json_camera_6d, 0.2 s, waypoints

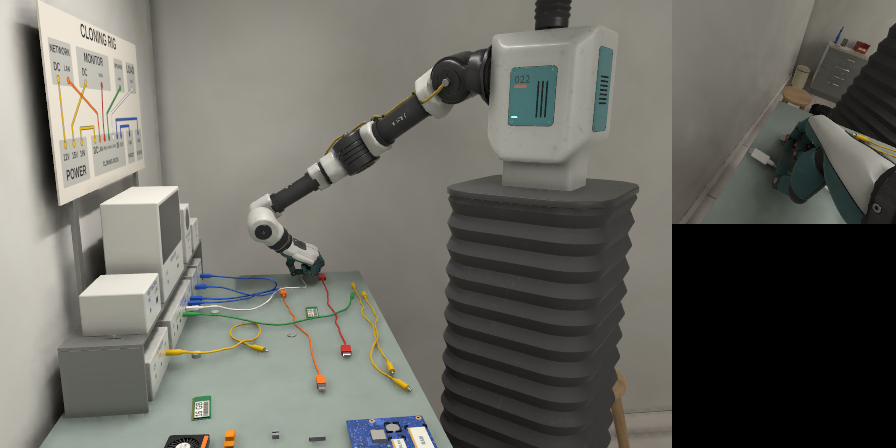R -83 144 1518, 3 83 56, 99 -11 11, 6, tips 17 32 106, 18 62 108, 6 43 74, -10 40 66, -22 39 60. Base. Camera 470, 0 -98 -21
{"arm": {"position": [-0.083, 0.144, 1.518], "rotation": [-0.151, -0.553, 0.820, 0.988, -0.112, 0.107], "gripper": 0.006, "thumb": [0.017, 0.032, 0.106], "index": [0.018, 0.062, 0.108], "middle": [0.006, 0.043, 0.074], "ring": [-0.010, 0.040, 0.066], "little": [-0.022, 0.039, 0.060]}, "base": [0.000, 0.000, 0.000]}

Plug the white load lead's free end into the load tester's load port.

{"arm": {"position": [-0.079, 0.146, 1.512], "rotation": [-0.164, -0.554, 0.816, 0.982, -0.173, 0.080], "gripper": 0.003, "thumb": [0.017, 0.033, 0.106], "index": [0.018, 0.060, 0.107], "middle": [0.006, 0.043, 0.074], "ring": [-0.010, 0.040, 0.066], "little": [-0.021, 0.039, 0.059]}, "base": [0.000, 0.000, 0.000]}
